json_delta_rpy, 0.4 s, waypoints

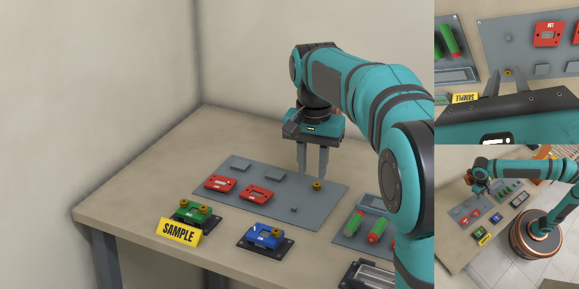R 694 -89 68, -1 0 -100, 62 79 0, 30. Camera -350 348 806, 83 -20 -51, -25 -97 -4

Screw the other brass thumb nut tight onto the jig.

{"arm": {"position": {"x": 19.0, "y": -18.4, "z": -27.4}, "rotation": {"roll": 0.0, "pitch": -0.6, "yaw": 18.7}}}
